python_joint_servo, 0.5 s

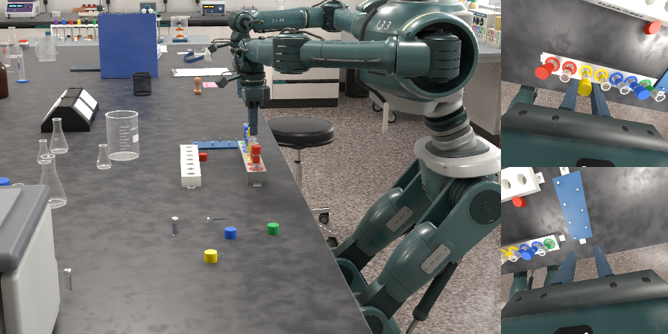R joints 100 83 -101 100 -89 89 -162, 399 -462 162, -1 0 -100, 0 -100 0, 33. L joints 90 -17 -98 66 94 -83 82, 395 -175 120, -1 0 -100, 0 -100 0, 24. Torso joints 299. Base. Camera 600 1770 613, -10 -95 -29, -99 10 0
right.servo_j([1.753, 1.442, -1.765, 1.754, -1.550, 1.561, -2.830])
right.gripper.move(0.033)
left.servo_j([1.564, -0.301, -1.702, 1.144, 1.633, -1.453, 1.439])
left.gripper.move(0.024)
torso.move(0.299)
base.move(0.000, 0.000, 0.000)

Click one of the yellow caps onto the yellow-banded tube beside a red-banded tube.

right.servo_j([1.758, 1.441, -1.756, 1.752, -1.546, 1.575, -2.831])
left.servo_j([1.565, -0.308, -1.705, 1.133, 1.633, -1.446, 1.436])
left.gripper.move(0.014)
torso.move(0.294)
